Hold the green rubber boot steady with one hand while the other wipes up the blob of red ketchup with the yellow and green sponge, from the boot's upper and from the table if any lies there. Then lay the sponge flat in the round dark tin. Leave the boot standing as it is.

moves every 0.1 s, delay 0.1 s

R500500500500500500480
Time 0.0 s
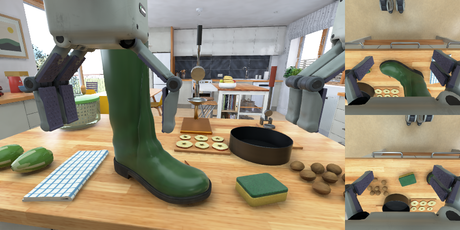C515 R555516294500600500401500513120e590491246 L482516295500600500401500513120e426487269

R501504504499504502500 L501500505504498501500
R502511511496510505500 L501500513510494504500e505498500
R504519519494518510500 L502500523518488507500e509498500
R505525525492525513500 L504500531525484509500e513497501
R506529529491529515500 L504499536530482510500e517496500
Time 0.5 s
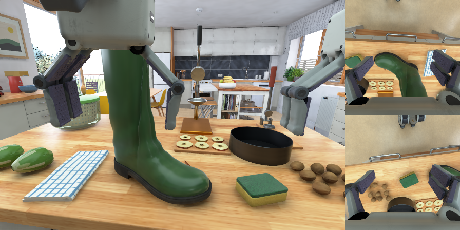C515 R556523300488599494406491534101e592494250 L482517302491598519400491498120e430486269

R506530532490531516500 L504498538532481510500e521495500
R506532533489532517500 L504498540532481511500e525496500
R506532534489533517500 L504497540533480511500e530496499
R507532534490533517500 L504497539534480511500e534497499
R507532534490532517500 L504497538534481511500e538500500
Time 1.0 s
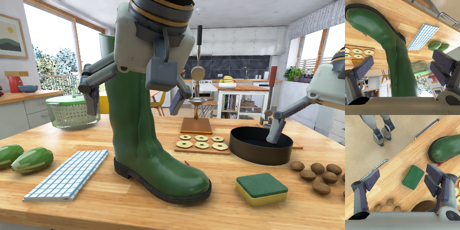C515 R558538316457590490441481579100e596506259 L484516321461572557410484459120e443485269

R506530533491532516500 L504497538533481512500e542504502
R507530532491531516500 L504497536531481511500
R506526529492527514500 L503497531528484510500
R505522524493523512500 L503498526524487508500
R503514516496515508500 L502498517517492506500
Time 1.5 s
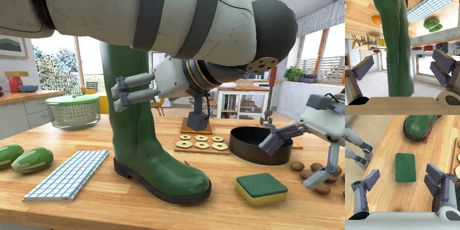C515 R561551331435576502488487598100e600516262 L486514337433533567429496430120e463489271

R501506508499508504500 L501499508
hold
L499500500
R500500500500500500500
hold
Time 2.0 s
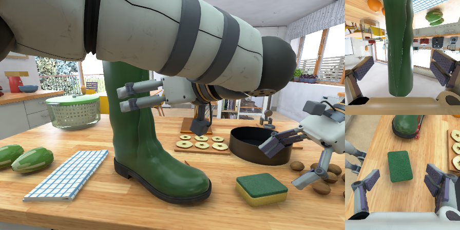C515 R562553333433574506496488599100e601518262 L486514339430526567431500428120e466491272

hold
R498504499 L493501506
R496509499 L486502512
R494515499 L479504520
R492518498 L475505523e482504511
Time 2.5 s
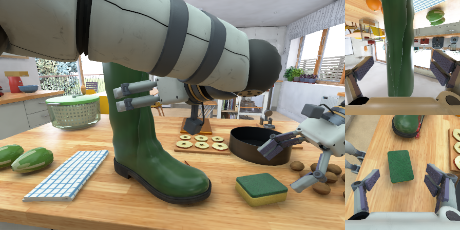C515 R560556332433574506496488599100e602519262 L481515343430526567431500428120e463491273

R492520498 L473508525e481506513
R493520499 L473509525e481506512
R495516500 L477508522
R496513500 L482506517
R497508500 L490504510
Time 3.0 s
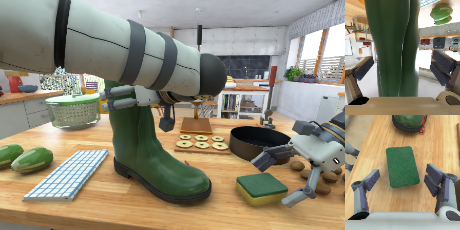C515 R557564332433574506496488599100e604521261 L470518354430526567431500428120e455493278

L496501504
hold
R500500500500500500460 L500500499500500500460
R500500500500500500460 L500500500500500500460
R500500500500500500460 L500500500500500500460
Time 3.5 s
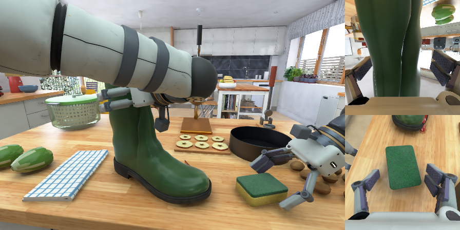C515 R557565332433574506496488599100e604521261 L469519355430526567431500428120e454493278

hold
hold
R500500500500500500460 L500500500500500500462
R500500500500500500460
hold
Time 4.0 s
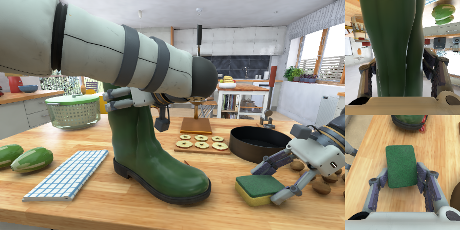C515 R557565332433574506496488599061e604521261 L469519355430526567431500428085e454493278

hold
L499501500500500500492
hold
R499502500500500500493
hold
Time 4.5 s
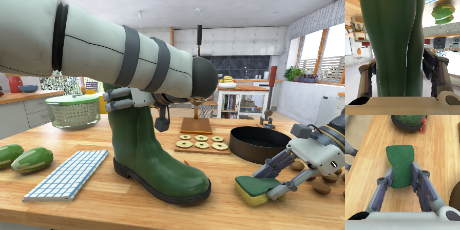C515 R557565332432573507496487599036e604521261 L469519355430526567431500428085e454493279

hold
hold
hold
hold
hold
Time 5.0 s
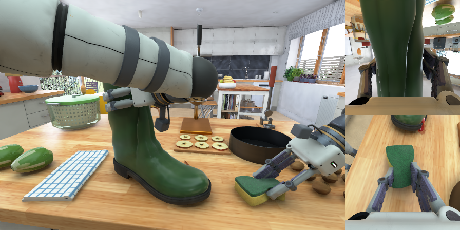C515 R557565332432573507496487599035e604521261 L469519355430526567431500428085e454493279

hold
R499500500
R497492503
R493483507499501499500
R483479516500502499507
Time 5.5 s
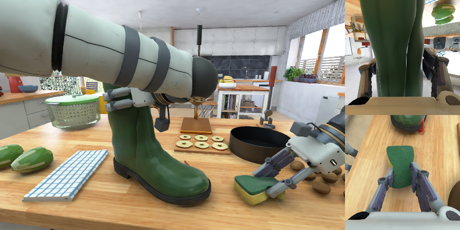C515 R556562333433574506496488599035e602520262 L469519355430526567431500428085e454493278

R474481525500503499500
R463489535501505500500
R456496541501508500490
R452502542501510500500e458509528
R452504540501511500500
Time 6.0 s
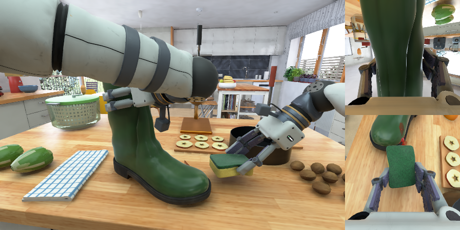C515 R539557349434574512505488599056e584519275 L469519355430526567431500428085e455493278

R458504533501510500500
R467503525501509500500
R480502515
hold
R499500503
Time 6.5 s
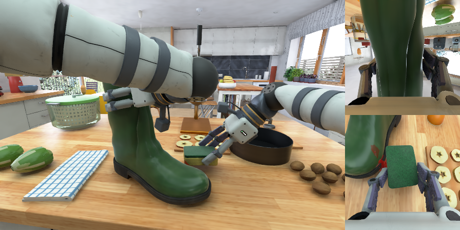C515 R525558359436575519515488598058e570523281 L469519355430526567431500427085e455493278

hold
hold
hold
hold
hold
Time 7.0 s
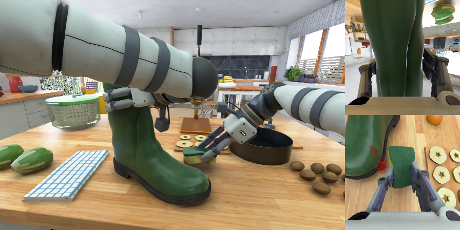C515 R525558359436574520516488598035e570523281 L469519355430526567431500428085e454493278

hold
hold
hold
hold
R496486492
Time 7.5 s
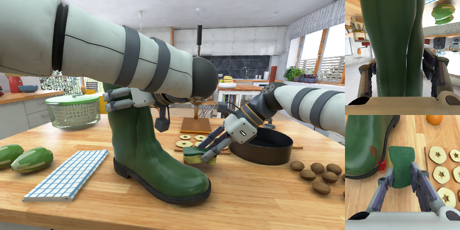C515 R525558359436574520516488598035e570523281 L469519355430526567431500428085e454493278

R492473483
R488471474
R486484469
R488499473
R493509479
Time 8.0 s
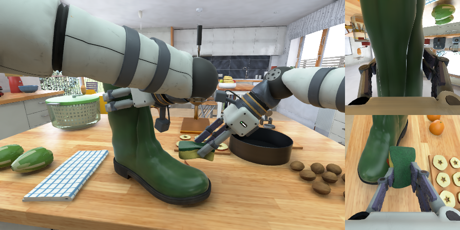C515 R520550348437574521517487598035e579511273 L469519355430526567431500428085e454493278

R503511485
R512507487 L499500500500499500504
R519503487
R520502489
R517503497e511505496
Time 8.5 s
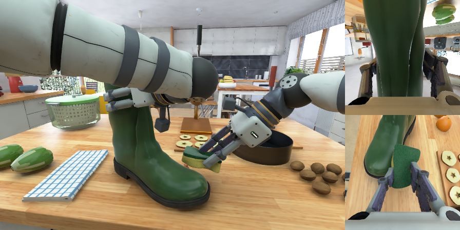C515 R525553342436574520516487598035e588510268 L469519355430526567431500428083e454493278

R510502505e503508503
R497501512
R485499514 L499500500500500500500
R477499515
R476499515
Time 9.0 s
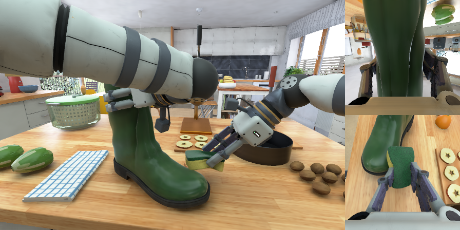C515 R524553347436575519515488598035e583513272 L469519355430526567431500427083e455493279

R484501513
R494503511
R505503503
R512502496
R516501491
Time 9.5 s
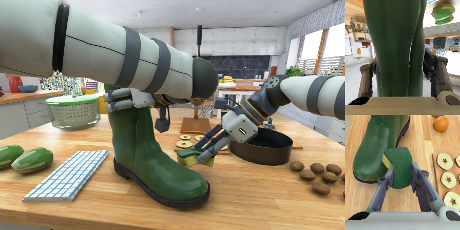C515 R522554350436574520516488598035e580514274 L469519355430526567431500427083e455493279

R517501490
R517502490
R516502490
R512504495
R506504501
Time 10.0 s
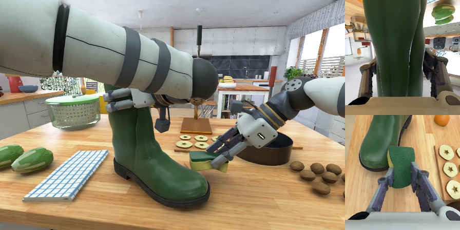C515 R530555345436574520516487598035e588513270 L469519355430526567431500428083e455493279

R497504507
R488501510
R484500512
R483499512
R483499511
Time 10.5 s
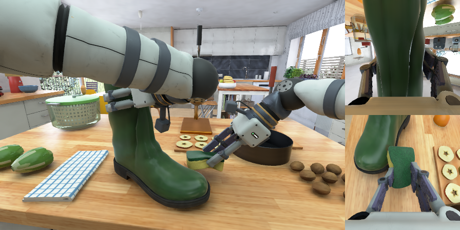C515 R525556350436575519515488598035e581515274 L469519355430526567431500427083e455493279

R483500510
R489503508
R497506505
R509505499
R516503493
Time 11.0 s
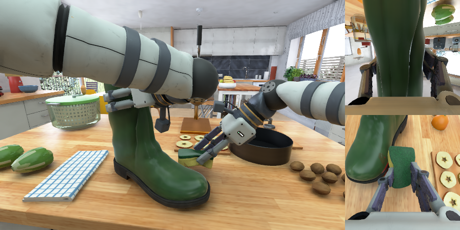C515 R522557353436574520516488598035e577516277 L469519355430526567431500427083e455493278

R520500488e523498489
R519501486
R518500486
R517501487500499500500
R512502492503496502500
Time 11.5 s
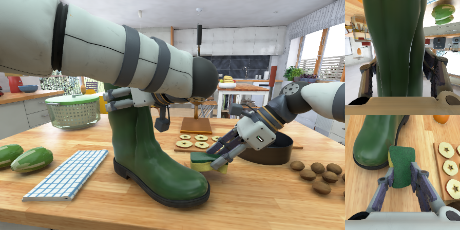C515 R531557347436574520516487598035e588514270 L469519355430526567431500428083e455493278

R507504498506493504500
R502505501507491505500
R501505503507492505500
R496503505505495504500
R492501508
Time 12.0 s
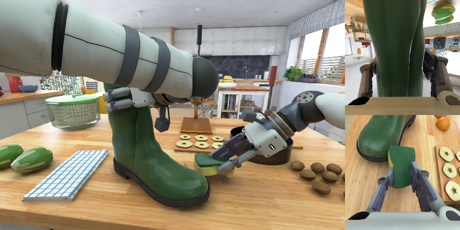C515 R533559347429567520506478597035e592520271 L469519355430526567431500428083e454493278

R488500509
R487500510
R486500510
R485500511
R483500510
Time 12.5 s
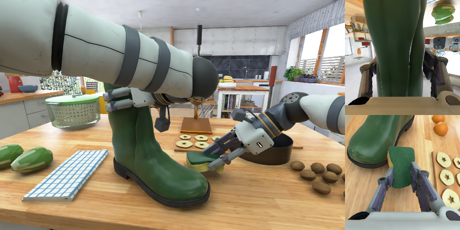C515 R526559352428567519505478597035e585521275 L469519355430526567431500428083e455493278

R485500509
R496500502
R510501495
R519501489
R520501486
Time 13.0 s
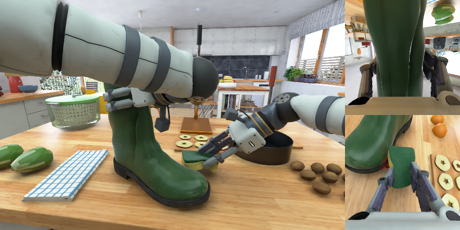C515 R526559352428567520506477597035e585521275 L469519355430526567431500428083e454493278

R518501485
R515500487e518500488
R504500496e505503499
R491501507
R482501514
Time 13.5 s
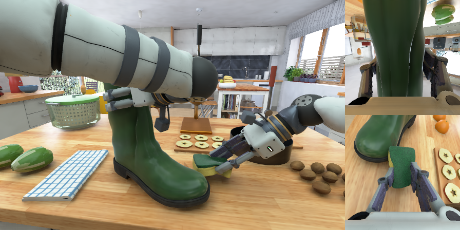C515 R531560349428567520506477597035e590521272 L469519355430526567431500427083e454493279

R480503514
R480501513
R481499513
R490495516
R500491518500501498500
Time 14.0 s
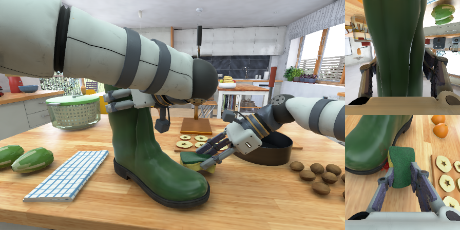C515 R522560356428567519505478597035e579524279 L469519355430526566431500427083e455493279

R504494516499502494500
R501498511498503490500
R499500506498503492500
R499500503
R500500501500501499500
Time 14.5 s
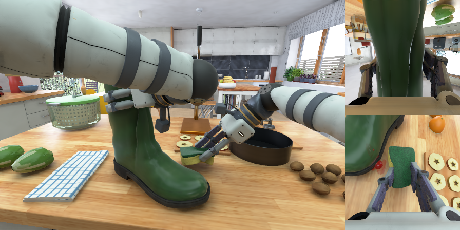C515 R523558361436574520507480598035e567524283 L469519355430526566431500427083e455493279

hold
hold
R500500500
R500496494499503500500 L499500500500500500490
R499489481496507501500 L499501499
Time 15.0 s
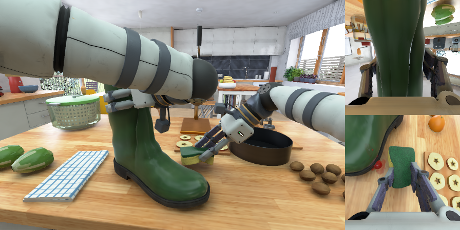C515 R523558360436574520508480598035e569523282 L469519355430526566431500427083e455493279

R499483470493511502500 L498501498
R498488471493509503500 L498502497
R497497480 L497503496
R496505489
R496506492
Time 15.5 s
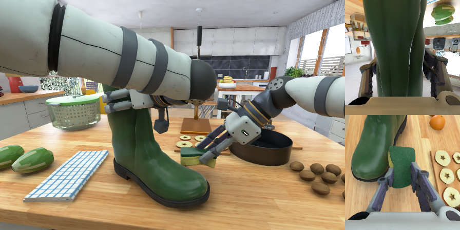C515 R522555350437574522519487597035e581513273 L468519355430525567431502427083e453493278

R495505495
R494501498
R493499501
R493498502e496502502
R495497499e500501499
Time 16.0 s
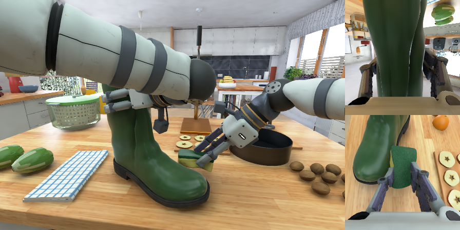C515 R520556349437574522519488597035e581513273 L468519355430525567431502427083e453493278

R497495495e503498497
R505495490e511495491
R513497488e516495488
R520501487e520498487
R522502486e520499487
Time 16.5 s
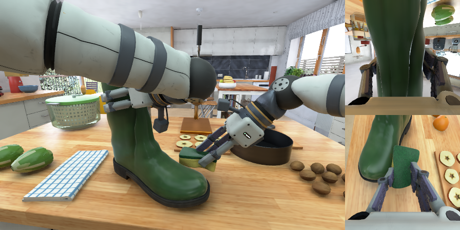C515 R523554345437574523520487597035e586511269 L468519354430525567431502427083e453492278

R518504492e515502491
R513506500499499499500
R500506509
R488503514
R480500515
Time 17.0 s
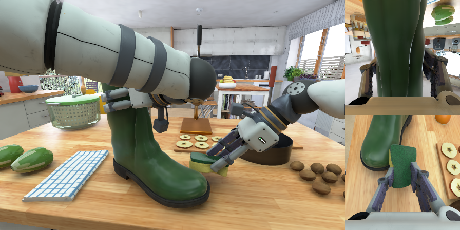C515 R527556345437575521518488598035e587513270 L468519354430525567431502427083e453492278

R478499515
R484504513505497502500
R494511512510491504500
R504512506511491504500
R509507500 L500504499
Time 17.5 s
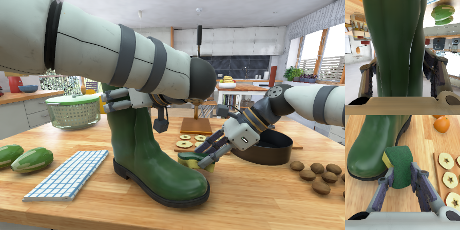C515 R522559351433571522510480597035e583518275 L468519354430525567431502427083e453492278

R511501494502499501500
R513499491
R517500488
R520500485
R511500492
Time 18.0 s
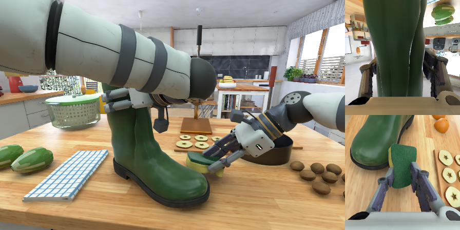C515 R529559346432569523510478597035e591517270 L468519354430525567431502427083e453492278

R493499506
R477500516e478506516
R472500518
R482500516
R497499515
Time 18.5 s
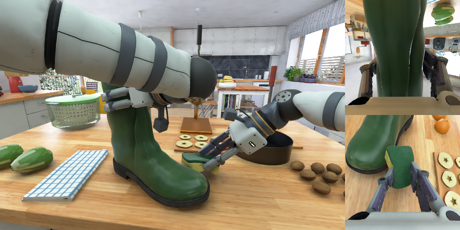C515 R523559351432570521509479597035e583519275 L468518354430525567431502427083e453492278

R505500510500502496500
R503500503498503490500
R499498498497504484500
R498498496496505483500
R499502497497504487500
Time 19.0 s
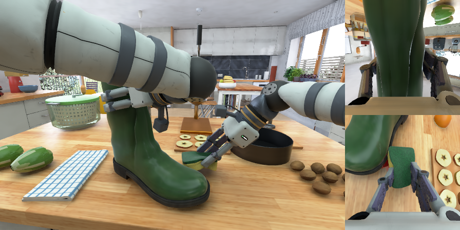C515 R524558353445581522510480598035e576514276 L468518354430525567431502427083e454492278

R500509498
R500514499
R500515499
R499511498
R498506497
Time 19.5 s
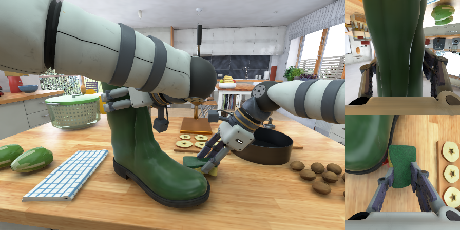C515 R524563352450584522511481598035e575513276 L468518354430525567431502427083e453492278

R497503496
R496502495
R495502497
R493501500
R491502502
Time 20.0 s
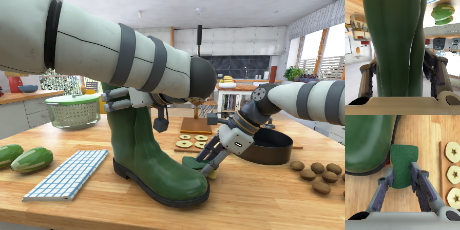C515 R522564351450584522511481597035e575512275 L468518354430525567431502427083e453492278

R490502503500500500500
R495502504
R503501505
R511502502
R516501497
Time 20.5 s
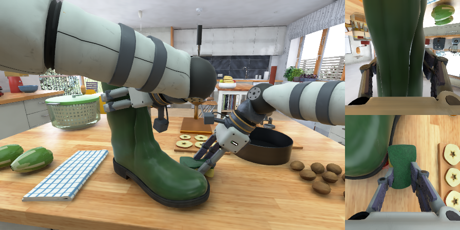C515 R522564353450584522511481597035e574514276 L468518354430525567431502427083e453492278

R519501492e519498492
R519501489e521498490
R519501486
R519501483
R512501483
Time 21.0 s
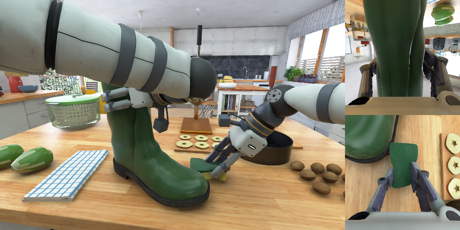C515 R531564347450583523512480597036e584512271 L468518354430525567431502427083e454492278

R502501486
R493501493
R490501500
R489501505
R489501508
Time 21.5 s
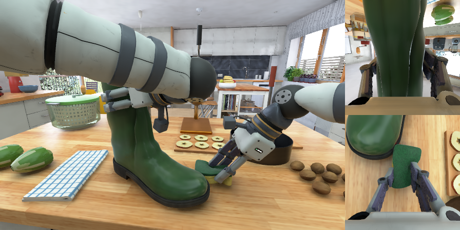C515 R530564345451584523512480597035e585510270 L468519354430525567431502427083e453492278

R487502509
R486502509
R484502510
R481501511
R479501511
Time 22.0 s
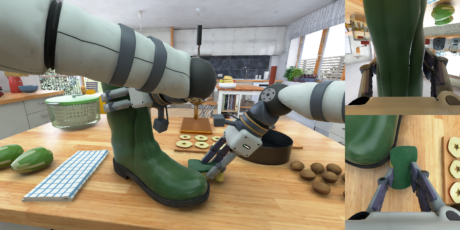C515 R525564349451584522511481597035e578512274 L468519354430525567431502427083e453492278

R478501511
R489500513501499501500
R503497516501498503500
R512490517503496508500
R512483517505493513500
